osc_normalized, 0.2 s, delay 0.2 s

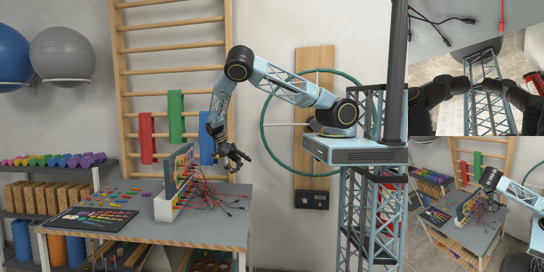R 505 -186 985, -44 13 -89, -47 -88 10, 15, tips 0 -20 158, 30 122 159, 0 18 160, -30 124 157. Camera 542 1211 1394, 10 -98 -15, -99 -10 -4

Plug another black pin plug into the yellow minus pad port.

[0.016, 0.008, -0.161, -0.002, -0.012, 0.414, 0.81, 0.000, 0.000, 0.000, 0.000, 0.000, 0.000, 0.000, 0.000, 0.000, 0.000, 0.000, 0.000]
